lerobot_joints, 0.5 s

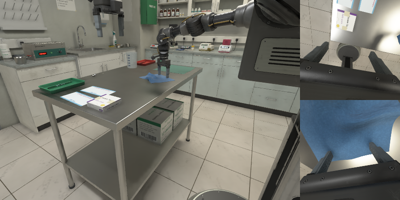R joints 87 22 -126 29 -67 30 43, 661 -432 881, -1 1 -100, 88 -47 -1, 100. L joints 124 -2 -129 60 -74 49 146, 623 110 1180, 0 0 -100, 0 -100 0, 110. Torso joints 775. Camera 111 616 1191, 49 -77 -40, -84 -54 0
{"right_j1.pos": 86.6, "right_j2.pos": 22.0, "right_j3.pos": -126.1, "right_j4.pos": 29.5, "right_j5.pos": -66.7, "right_j6.pos": 30.5, "right_j7.pos": 42.6, "right_grip.pos": 91, "left_j1.pos": 124.3, "left_j2.pos": -1.8, "left_j3.pos": -129.4, "left_j4.pos": 59.5, "left_j5.pos": -74.1, "left_j6.pos": 49.3, "left_j7.pos": 146.1, "left_grip.pos": 100, "t1.pos": 775.5}

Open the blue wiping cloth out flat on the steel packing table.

{"right_j1.pos": 88.1, "right_j2.pos": 25.4, "right_j3.pos": -127.6, "right_j4.pos": 40.3, "right_j5.pos": -61.6, "right_j6.pos": 27.1, "right_j7.pos": 17.0, "right_grip.pos": 91, "left_j1.pos": 124.2, "left_j2.pos": -2.4, "left_j3.pos": -130.0, "left_j4.pos": 58.7, "left_j5.pos": -74.1, "left_j6.pos": 50.0, "left_j7.pos": 145.6, "left_grip.pos": 100, "t1.pos": 774.7}
